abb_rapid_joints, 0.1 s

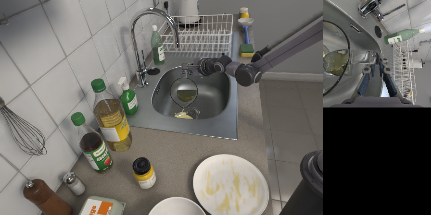R joints 35 24 140 -6 28 122, 505 -367 997, 70 -55 -46, 7 -59 80, 9. Camera 330 412 1479, 28 -70 -65, -95 -27 -12
MoveAbsJ [34.9,24.1,139.6,-6.4,27.5,122.2], vmax, fine, tool0;
g_MoveTo 8.7;

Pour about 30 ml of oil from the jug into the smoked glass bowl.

MoveAbsJ [34.8,28.4,143.3,-21.3,26.9,135.1], vmax, fine, tool0;
g_MoveTo 0.1;
